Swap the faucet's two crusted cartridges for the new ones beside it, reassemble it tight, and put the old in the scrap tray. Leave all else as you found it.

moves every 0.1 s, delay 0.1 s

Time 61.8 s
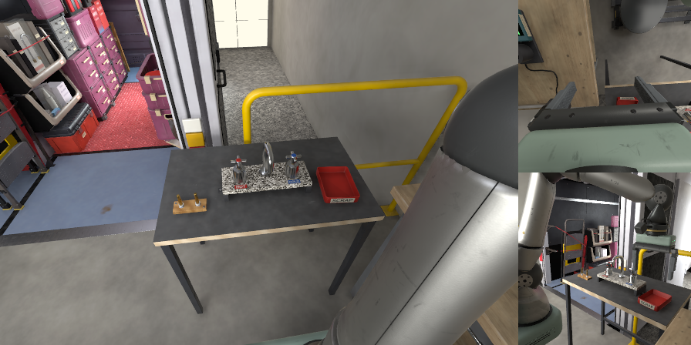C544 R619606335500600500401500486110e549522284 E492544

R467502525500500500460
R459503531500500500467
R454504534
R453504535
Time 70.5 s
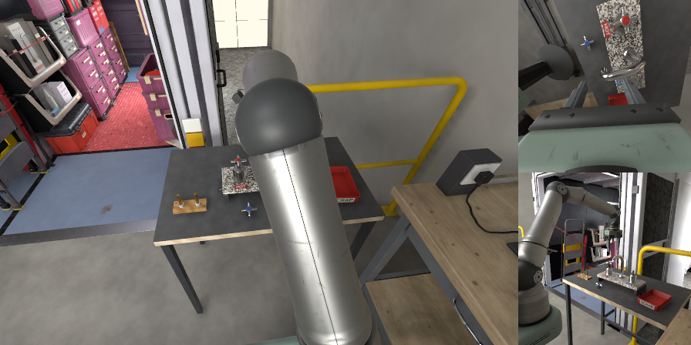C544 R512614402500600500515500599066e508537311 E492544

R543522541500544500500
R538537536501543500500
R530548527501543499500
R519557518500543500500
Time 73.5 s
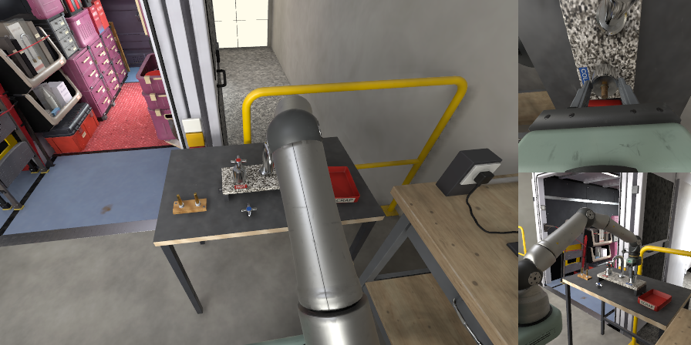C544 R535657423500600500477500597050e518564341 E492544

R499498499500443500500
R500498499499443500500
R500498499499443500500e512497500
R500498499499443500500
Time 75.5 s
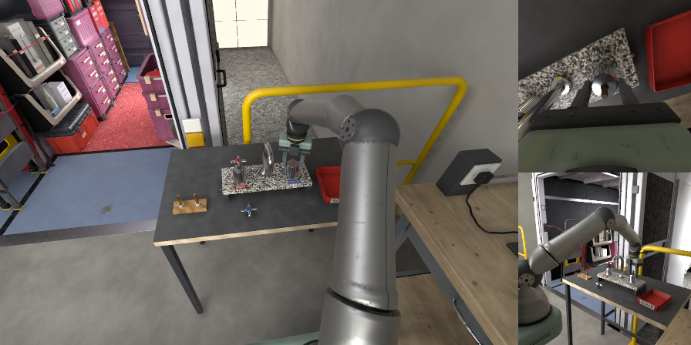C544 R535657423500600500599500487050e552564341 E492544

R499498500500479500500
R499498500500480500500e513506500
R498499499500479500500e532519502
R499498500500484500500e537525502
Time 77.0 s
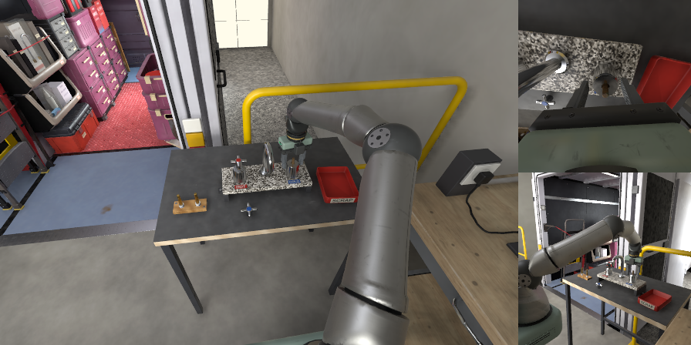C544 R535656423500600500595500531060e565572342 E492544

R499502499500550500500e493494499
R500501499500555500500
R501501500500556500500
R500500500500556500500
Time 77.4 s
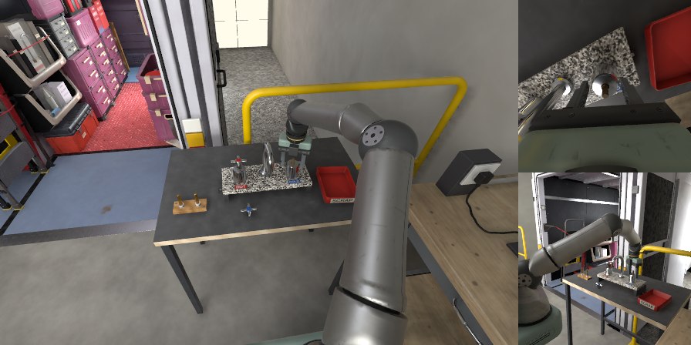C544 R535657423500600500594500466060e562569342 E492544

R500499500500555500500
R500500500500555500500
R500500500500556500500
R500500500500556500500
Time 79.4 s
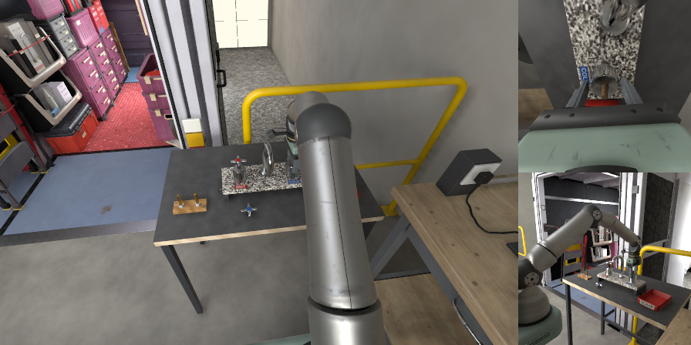C544 R535657423500600500493500600060e529561340 E492544

R500500500500556500500
R501500500500556500500
R499500500501555500500
R500500500500555500500
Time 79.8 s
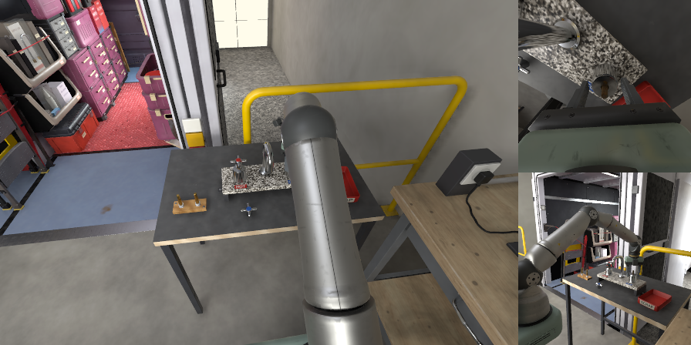C544 R535657423500600500571500570060e524562341 E492544

R500500500500549500500
R500500500500534500500
R501500500500519500460
R500500500500508500460
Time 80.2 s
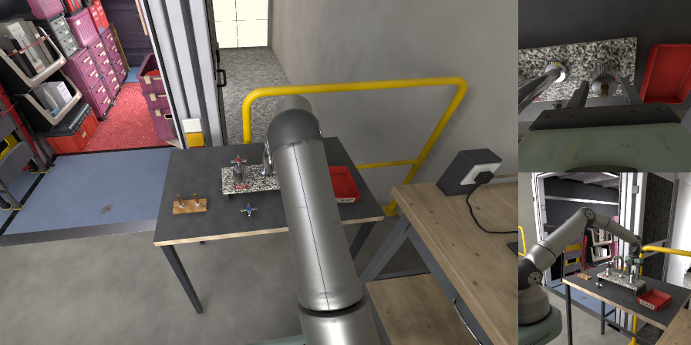C544 R535657423500600500600500507060e518563341 E492544

R500501500500501500460
R500500500500499500490
R500500500500489500490
R500500500500466500490
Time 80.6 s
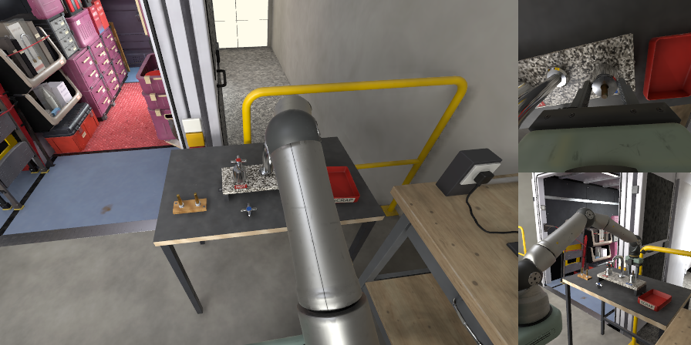C544 R535657423500600500600500500050e518564341 E492544

R500499500500449500500
R500499500500444500500
R500499500500443499500
R500499500500443500500
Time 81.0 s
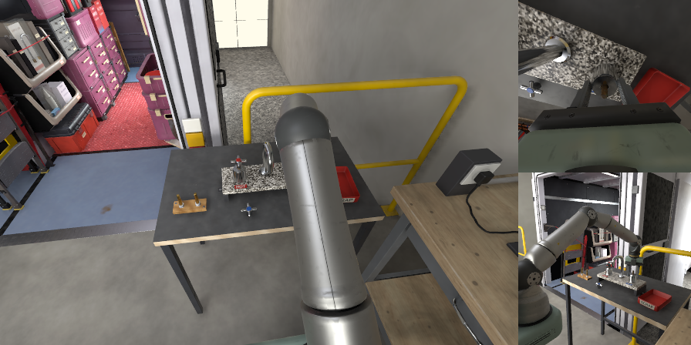C544 R535657423500600500578500563050e522562341 E492544

R500499500500443500500
R500499500500443500500
R499499500500443500500e518496499
R499499499500443500500
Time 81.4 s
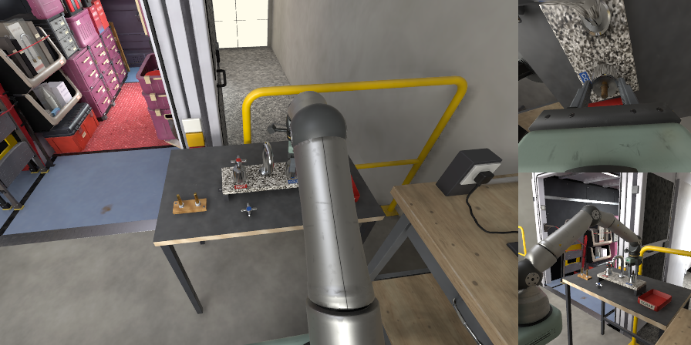C544 R535657423500600500501500600050e529561341 E492544

R499499499500443500500
R499499499500443500500
R499499499500443500500
R499499499499443500500
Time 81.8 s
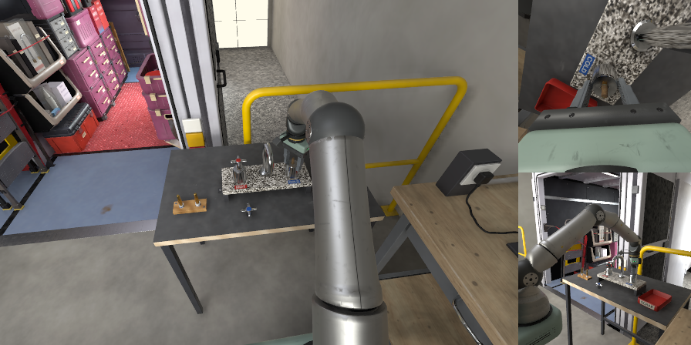C544 R535657423500600501423500564050e536560340 E492544

R500498499499443500500
R500498499499443500500
R500498499500444500500
R500498499500444499500
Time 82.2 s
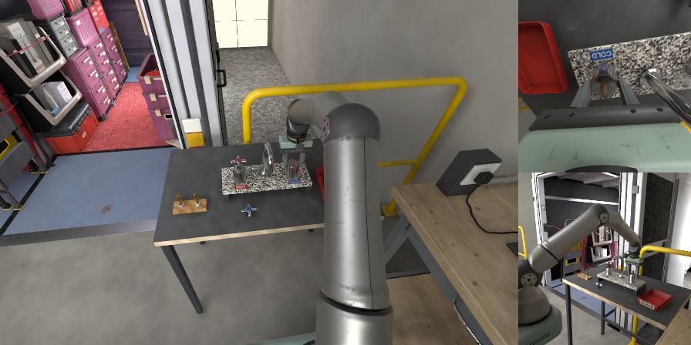C544 R535657423500600500402500482050e543561340 E492544

R500498499500443499500
R500498499500443499500
R500498499500443499500e517506500
R500498499500443499500
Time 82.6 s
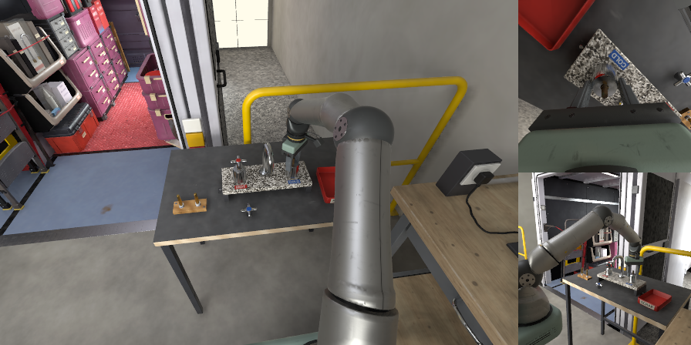C544 R535657423500600500451500413050e549563341 E492544

R500498499500443500500
R500498499500444500500
R500498500500444500500
R500498500500443500500
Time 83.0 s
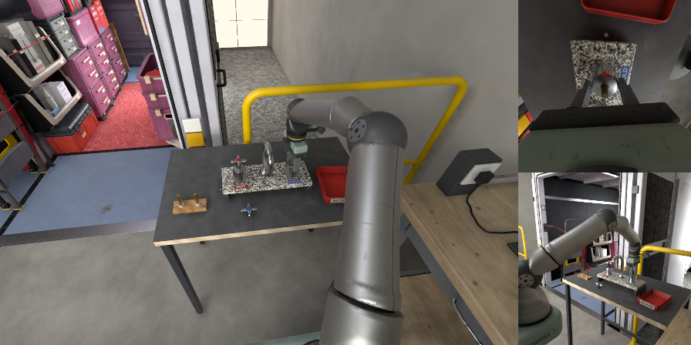C544 R535656423500600500536500407050e556565341 E492544

R500498500500443500500
R499498500500443500500
R499498500500443500500
R499498500500443500500
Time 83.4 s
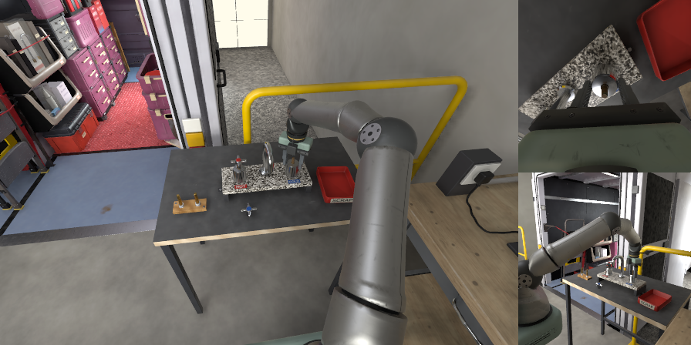C544 R535656423500600500595500468050e562569341 E492544

R499498500500454499500e510509502
R499498500500477499500
hold
hold
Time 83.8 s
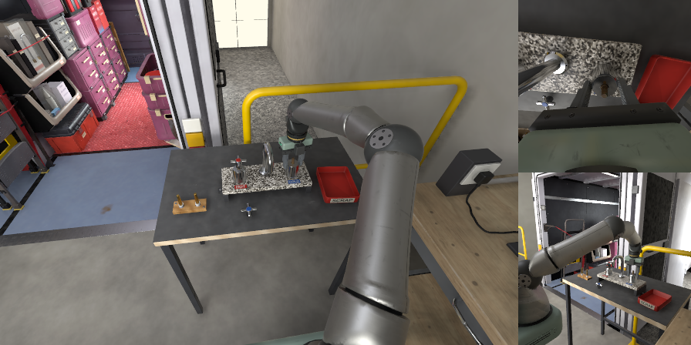C544 R535656423500600500595500531050e566572342 E492544

R499498500500500500510
R499498500500500500509
R500499499500503499500
R500502499500522499500
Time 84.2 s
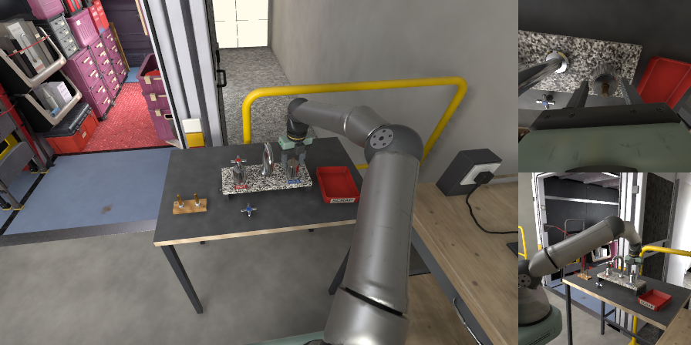C544 R535656423499600500595500532059e566572342 E492544

R500503500500544500500
R500502500500554501500
R501501500500555500500
R500501500500556500500
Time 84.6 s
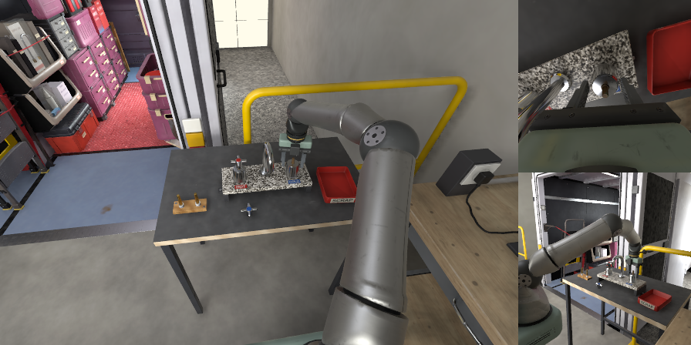C544 R535657423500600500597500477059e563569341 E492544

R500500500500556500500
R501500500500555500500
R500499500500555500500
R499500500500556500500e490495499
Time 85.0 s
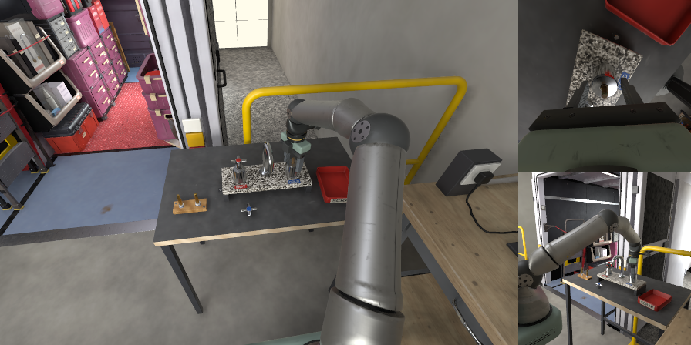C544 R535657423500600500555500416059e556566341 E492544

R500500500500555500500
R501500500500555500500
R500500500500556500500
R500500500500556500500
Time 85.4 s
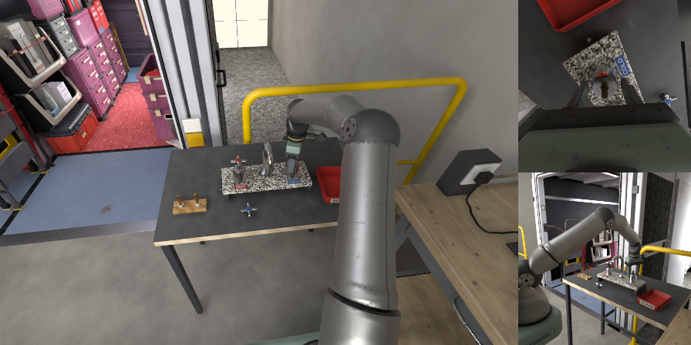C544 R535657423500600500463500407059e551563341 E492544

R500499500500555500500
R500499500500555500500
R500500500500556500500
R500501500501556500500
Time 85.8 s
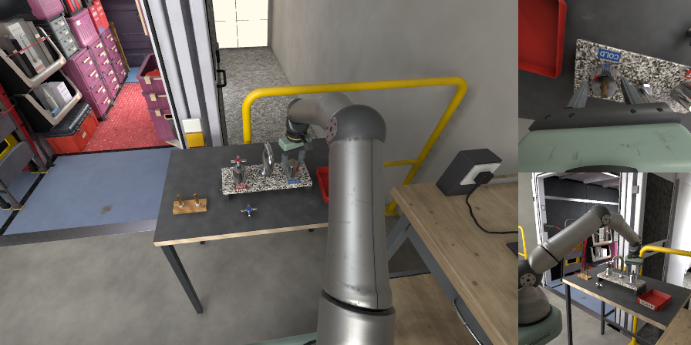C544 R535657423500600500405500468059e544561341 E492544

R500500500501555500500
R500500500500555501500
R500500500500555501500
R500500499500556500500
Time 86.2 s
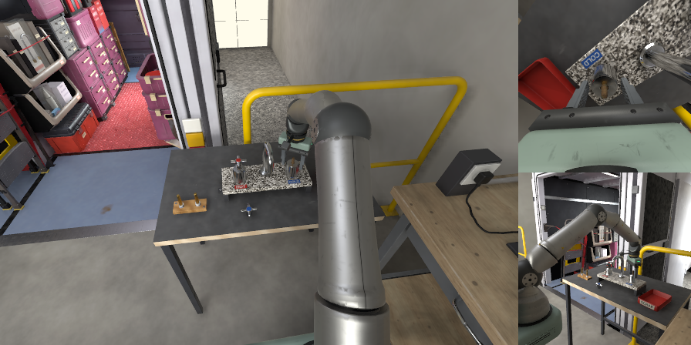C544 R535657423500600500414500551059e538560340 E492544

R500500499500556500500
R500500500500555500500
R500500500500555500500e488502500
R500500500500555500500
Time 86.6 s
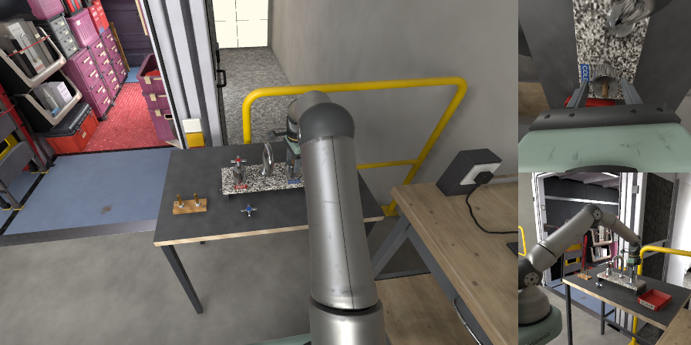C544 R535657423500600500482500598059e530560340 E492544

R500500500500555500500
R500500500500556500500
R500500500500556500500
R500500500500555500500
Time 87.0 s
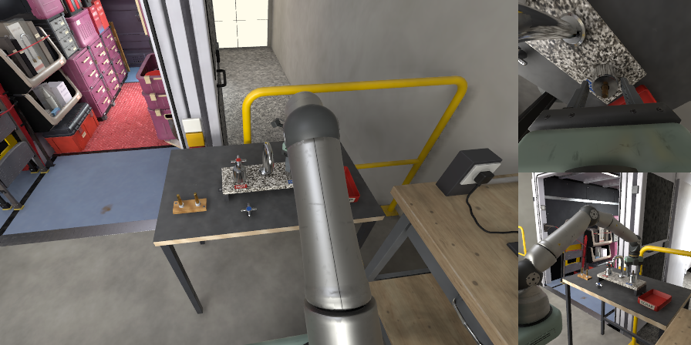C544 R535656423500600500563500577059e524561340 E492544

R500500500500553500500
R500500500501542500500
R500500500501527500460
R500500500500513500460
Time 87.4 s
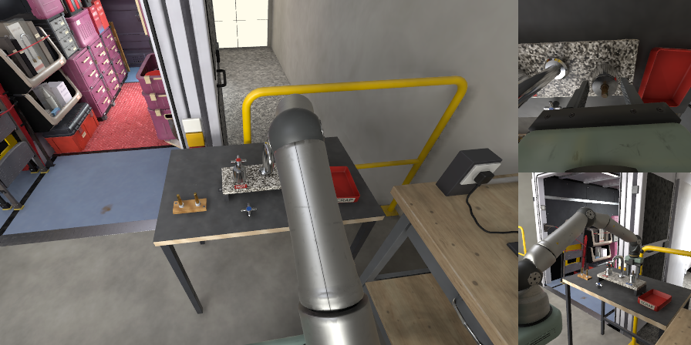C544 R535656423500600500599500512059e518563340 E492544

R500500500500503500460
R500500500500500500490
R500500500500497500490
R500500500500478500490
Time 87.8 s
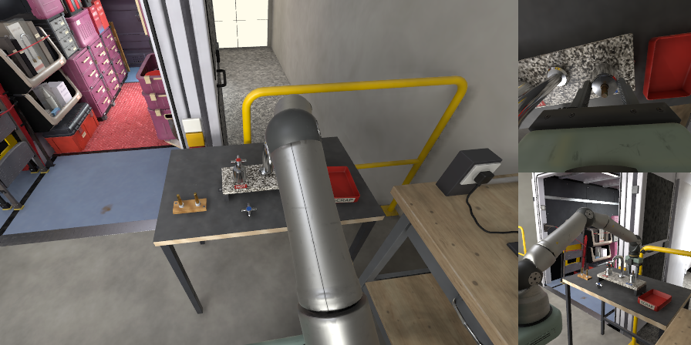C544 R535656423500600501600500500050e518563340 E492544

R500499500500455499500
R500499500500445499500
R500499500500444499500
R500499500500443499500
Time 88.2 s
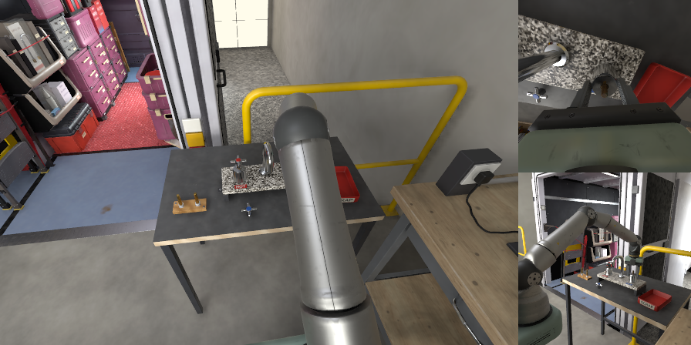C544 R535656423500600500584500554050e522562340 E492544

R499499500500443499500
R499499500500443500500
R499499500500443500500e518497500
R499499500500443500500
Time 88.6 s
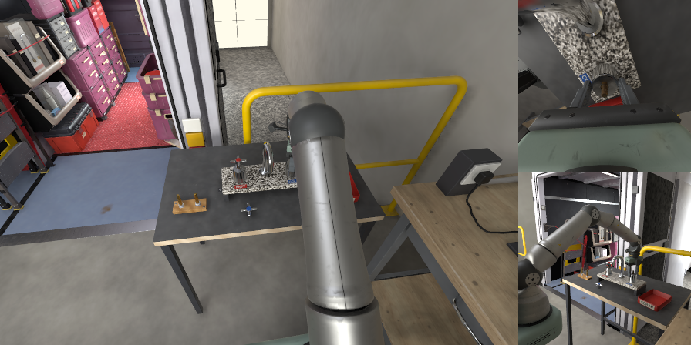C544 R535656423500600500512500599050e528561340 E492544

R499499499500443500500
R499499499500443500500
R499499499500443500500
R499499499499443500500
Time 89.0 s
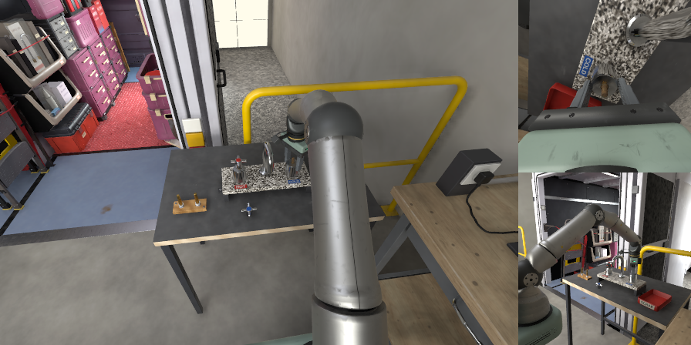C544 R535656423500600501431500573050e535560340 E492544

R499498499499443500500
R499498499499443500500
R499498498499443499500
R500498498500443499500
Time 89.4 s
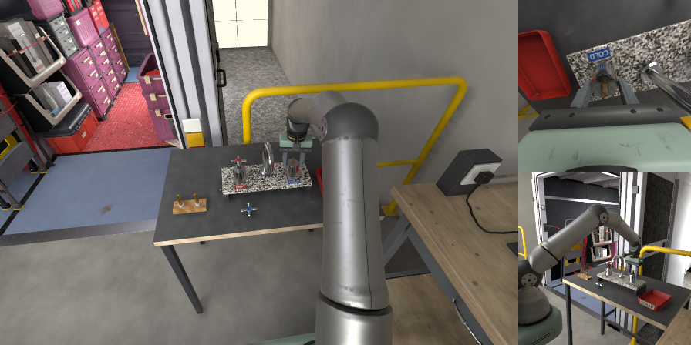C544 R535656423500600501400500493050e542561340 E492544

R500498499500444499500
R500498499500443499500e517505501
R500498499500443499500
R500498499500443499500
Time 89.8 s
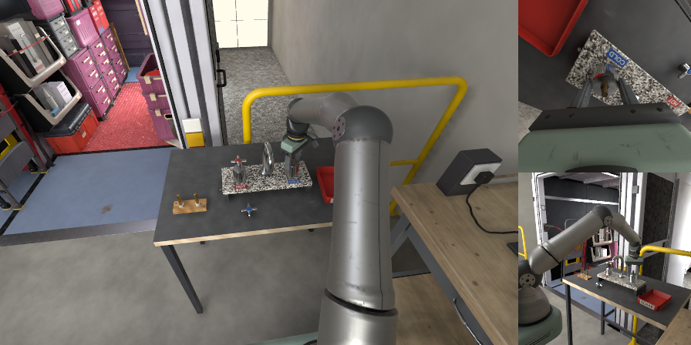C544 R535656423500600500442500419050e549562340 E492544

R500498499500443499500
R500498499500444500500
R500498500500443500500
R500498500500443500500
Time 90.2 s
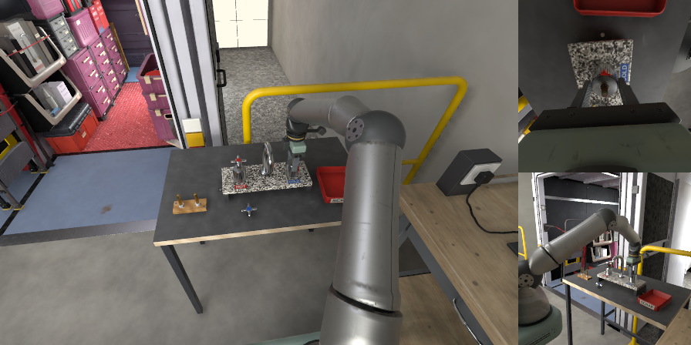C544 R535656423500600500525500403050e555565341 E492544

R500498500500443500500
R500498500500443500500
R500498500500443500500
R500500500500444500500e514511502
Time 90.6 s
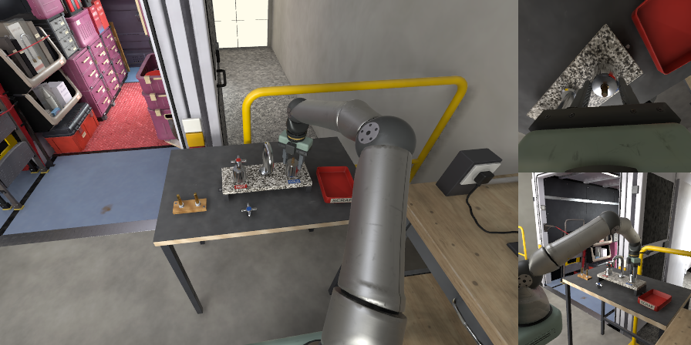C544 R535656423500600500591500458050e561568341 E492544

R500500500500446500500
R500500500500465500500
R500500500500488500500
R500500500500498500500
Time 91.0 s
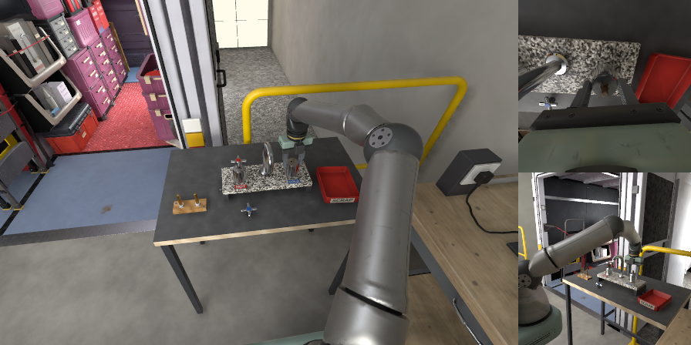C544 R535655423500600500596500530050e566571341 E492544

hold
R500498500
R500487500e501497498
R499475500500503500500e502494496
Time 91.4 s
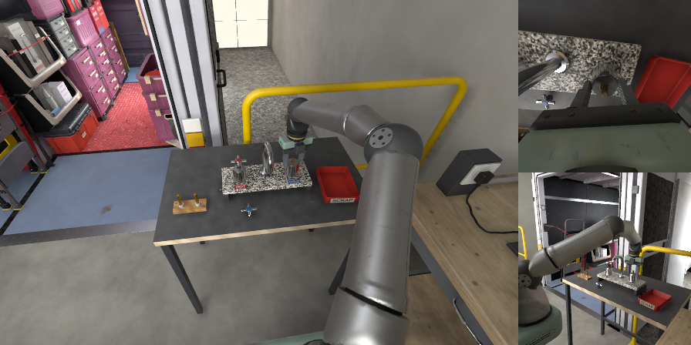C544 R535655423500600500595500531050e566571341 E492544

R500465499500520500500e496486495
R500460499500539500500e490480492
R500458497500549500500
R500459494500552500500
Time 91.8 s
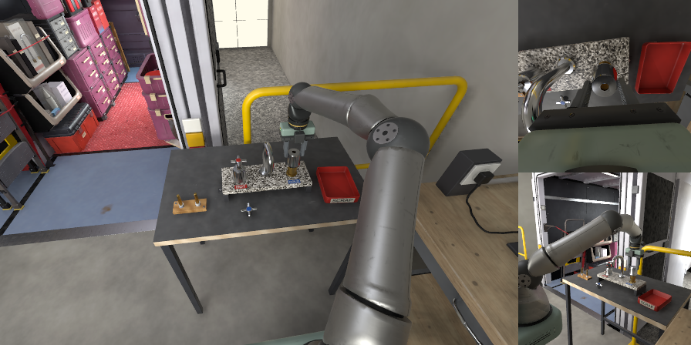C544 R535641423500600501600500501050e564566339 E492544

R502466483500553500500
R503477470500552500500
R505491461500552501500
R505505458499553501500
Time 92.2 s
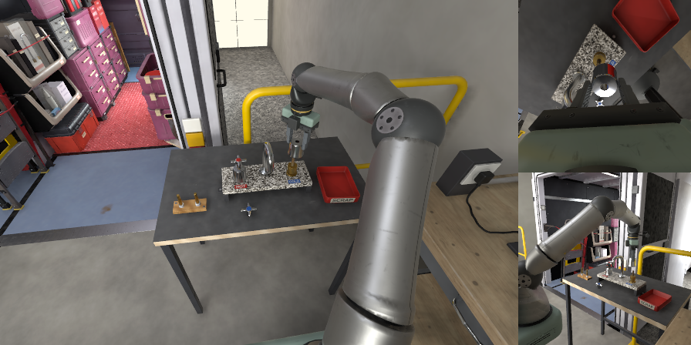C544 R535626415500600501570500428050e560551329 E492544

R505522463499554500500
R503536470500553500500
R502546479500552501500
R502551486499553501500e493505510
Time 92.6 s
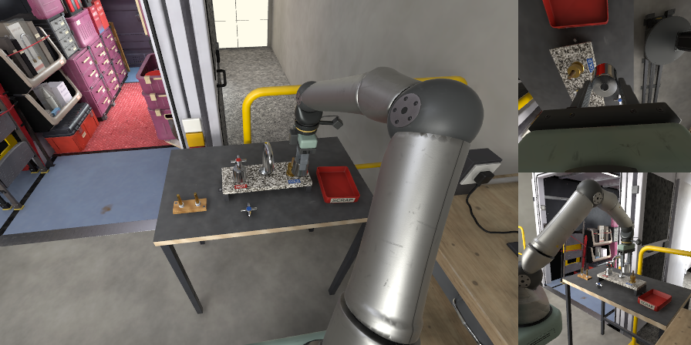C544 R537633400500600501505501400050e557540318 E492544

R501553491499553500500e491510517
R500552494500553500500
R500545497500553500500
R500538499500551500500
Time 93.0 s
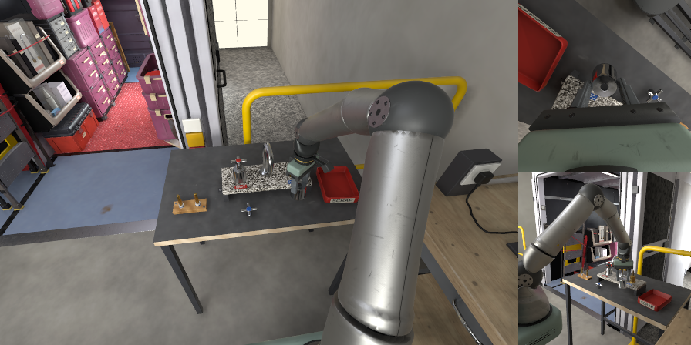C544 R537656394500600500431500428050e552544324 E492544

R500527500500536500500
R500517500500519500500
R501509500500508500500
hold
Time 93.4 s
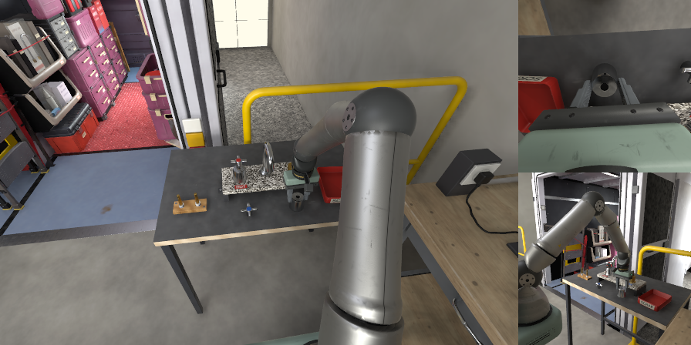C544 R538672394500600500401500486050e547549331 E492544

hold
R500501499500499500516
hold
R500501500500500500500
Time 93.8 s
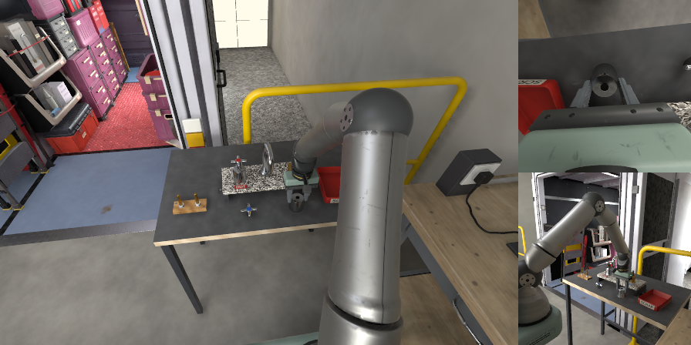C544 R538673394500600500401500488062e547549331 E492544

hold
R500494500500505500500
R500483500500515500500
R500470500500529500500
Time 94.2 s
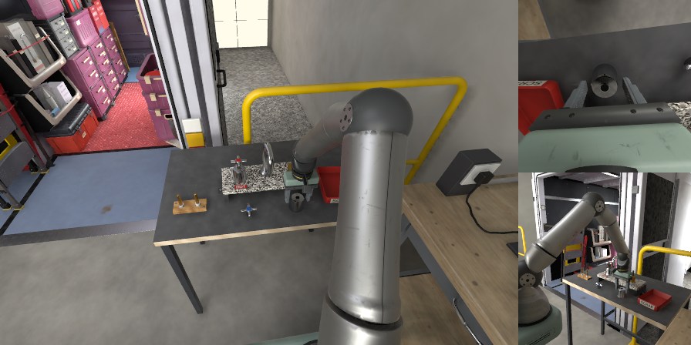C544 R538672394500600500400500491066e546549330 E492544

R500461501500543500500
R499455505500553500484
R499453509500556500500
R498455515500556500500e486492490
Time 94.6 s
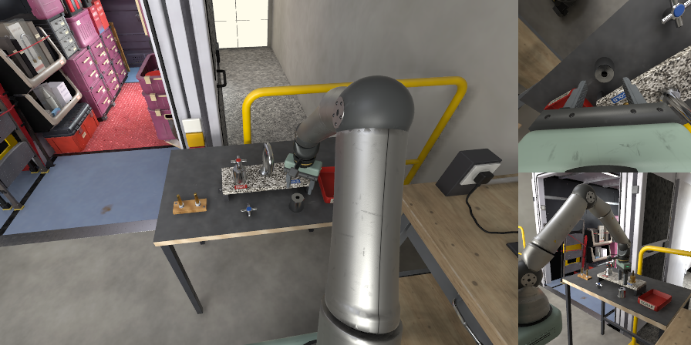C544 R538656395500600500414500551066e539541323 E492544

R497460523500556500500
R497469532500556501500
R496481540500556501500
R496494541500556500500
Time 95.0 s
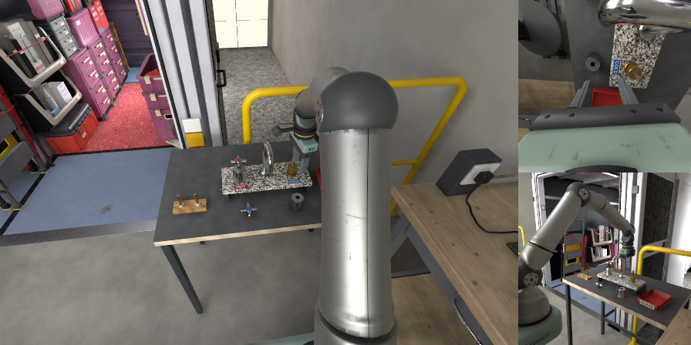C544 R536637405500600500483500599050e533541323 E492544

R496507537500556500500
R497518528500556500500
R499529518501556500500
R499534509501557499500
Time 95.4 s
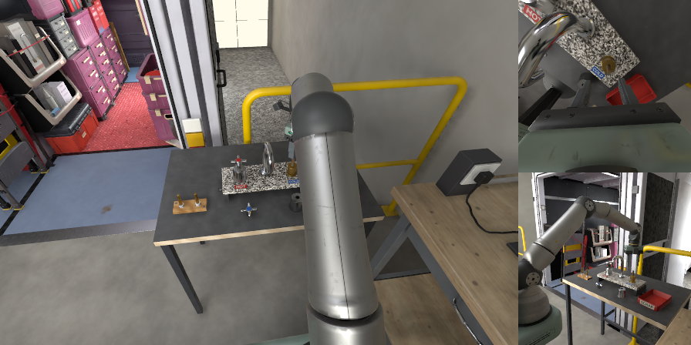C544 R535638419500600500555500583050e526554335 E492544

R499534502500557500500
R500532500501546500500
R501528500501524500500
R500520500500507500500
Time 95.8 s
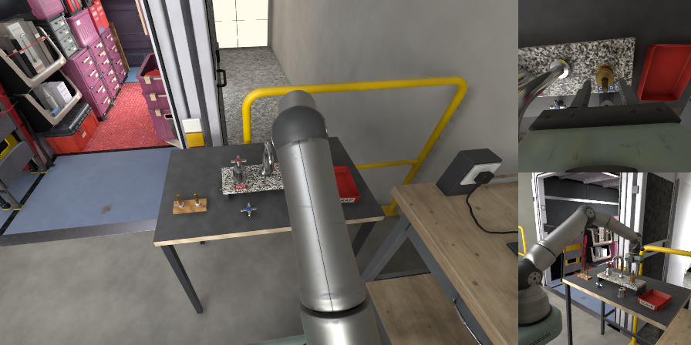C544 R535654423500600500600500506050e519562340 E492544

R501509500
hold
hold
hold
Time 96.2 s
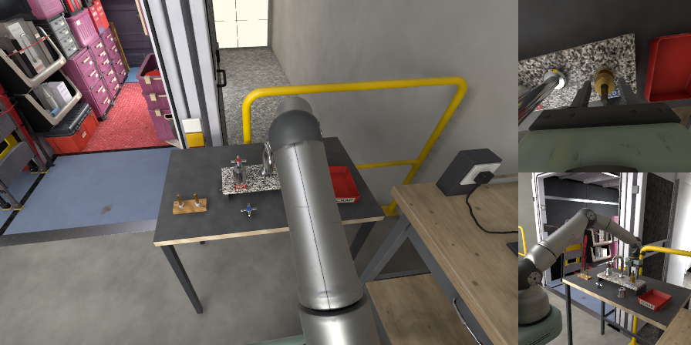C544 R535659423500600500600500500050e519564341 E492544

R500500500500500500460
R500500500500500500460
R500500500500500500460
R500500500500500500490
R500500500500489500490
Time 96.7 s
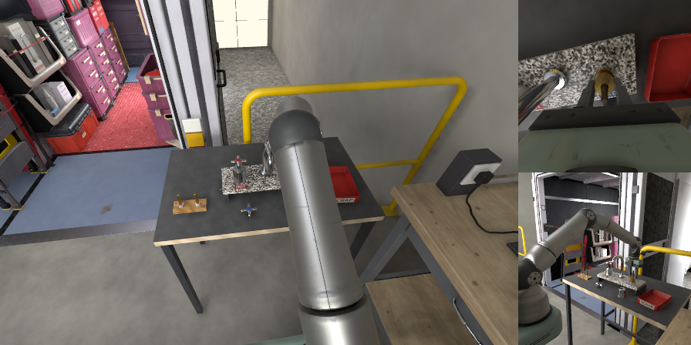C544 R535659423500600500600500500035e519564341 E492544

R500499500500466500490
R500499500500449500500
R500499500500443500500e518494499
R500499500500443500500
